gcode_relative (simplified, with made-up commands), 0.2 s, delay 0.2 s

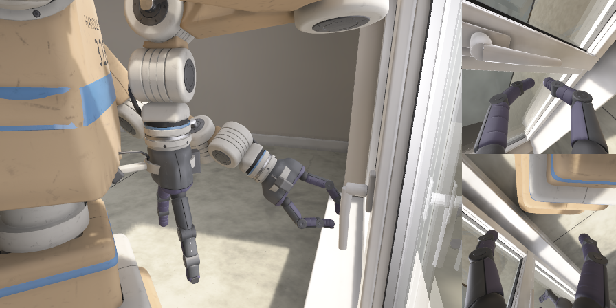R 175 -103 692, 0 0 -100, 0 100 0, 126, tips 0 -74 146, 0 74 147. L 484 -80 646, 66 -50 -55, -63 3 -78, 13, tips 0 15 146, 0 -15 147. Camera 69 -530 973, 39 86 -33, 91 -42 -1

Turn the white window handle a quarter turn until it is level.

T2 G91 G1 X-2.1 Y-10.8 Z-1.8 A-1.7 B1.4 C-0.6 S13.4
